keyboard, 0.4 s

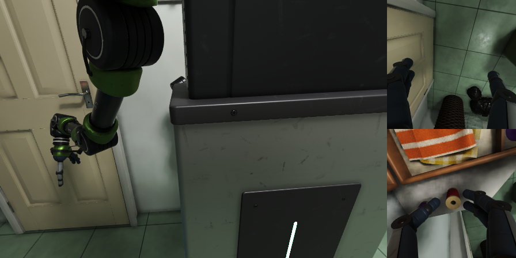R -68 378 1009, 0 100 0, -12 0 -99, 40, tips 0 -29 145, 12 28 147, -12 28 147. L -611 498 721, -11 99 11, 10 12 -99, 126, tips 0 75 145, 12 -74 147, -12 -74 147. Base. Camera 1200, -1 39 92, 100 4 0

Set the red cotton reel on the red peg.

R> x14 thumb 0 7 0 index 0 -8 -1 middle 0 -8 0
